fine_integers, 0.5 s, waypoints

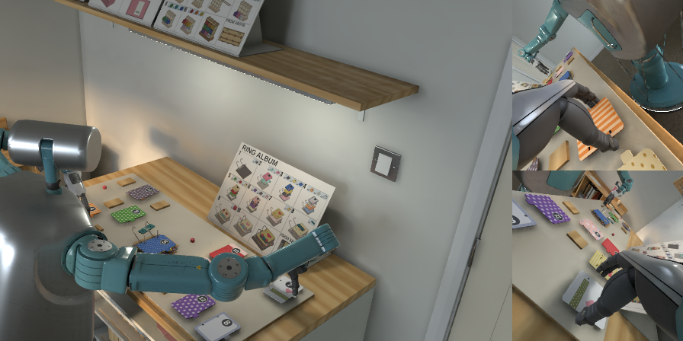R 587 -411 52, 0 1 -100, -7 100 1, 87, tips 15 -4 124, 21 98 125, 5 98 125. L 342 318 28, 0 -1 -100, 6 100 -1, 77, tips 15 0 125, 21 -92 126, 4 -93 126. Base. Camera -363 -1175 1005, 65 62 -44, 71 -70 8
58740,-41090,5202,-1086,31386,149,8728,1465,-437,12434,2112,9787,12519,462,9794,12536,34178,31771,2788,-893,-31385,175,7721,1519,-35,12506,2080,-9208,12573,396,-9304,12560,0,0,0

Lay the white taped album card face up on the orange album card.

58757,-41101,5182,-1086,31386,149,8737,1471,-434,12435,2114,9792,12517,465,9813,12536,34947,29192,5222,-821,-31393,174,5811,1516,-846,12515,2081,-8580,12588,397,-8986,12563,1,-5,0
